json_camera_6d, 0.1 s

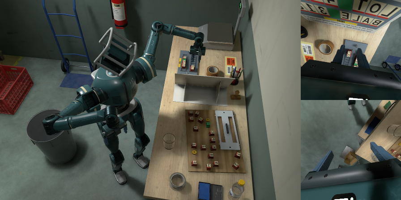R -188 202 1429, 3 65 76, 80 -47 37, 110. L 347 -299 1962, 3 65 76, -98 -13 14, 36. Base. Camera 1560, -3 -65 -76
{"right": {"position": [-0.188, 0.202, 1.429], "rotation": [-0.599, -0.600, 0.531, 0.801, -0.469, 0.372], "gripper": 0.110}, "left": {"position": [0.347, -0.299, 1.962], "rotation": [-0.186, 0.751, -0.633, -0.982, -0.125, 0.140], "gripper": 0.036}, "base": [0.000, 0.000, 0.000]}

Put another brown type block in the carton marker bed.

{"right": {"position": [-0.188, 0.202, 1.429], "rotation": [-0.599, -0.600, 0.531, 0.801, -0.470, 0.372], "gripper": 0.110}, "left": {"position": [0.344, -0.291, 1.907], "rotation": [-0.186, 0.748, -0.637, -0.982, -0.126, 0.139], "gripper": 0.036}, "base": [0.000, 0.000, 0.000]}
